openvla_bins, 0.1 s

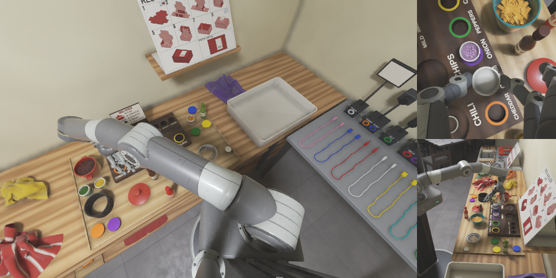R -395 73 879, 47 41 78, 10 86 -51, 46, tips 0 -36 176, 30 100 173, 0 33 178, -30 100 173. Base. Camera 922, 0 -51 -86

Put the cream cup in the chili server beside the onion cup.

125 130 132 128 123 120 52 128 128 128 128 128 128 128 128 128 128 128 128 128 128 128
